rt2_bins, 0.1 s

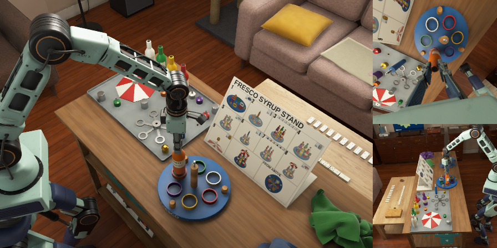R 535 16 198, 0 0 -100, -32 -95 0, 20. Base. Camera 376 -715 1184, 16 63 -76, 97 -26 -1

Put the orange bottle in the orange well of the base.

0 128 128 126 128 128 128 255 128 128 128
